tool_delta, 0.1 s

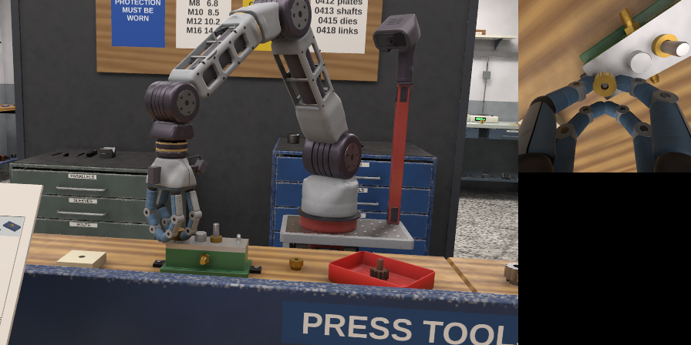R -160 291 982, -1 100 0, 81 0 -59, 20, tips 18 -17 146, 18 19 146, -18 4 145, -18 -5 145. Camera 363, 1 17 99, 100 -3 0

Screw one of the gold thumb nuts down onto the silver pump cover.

R500497499500500521485t500536478i500451464m500455459r500544460
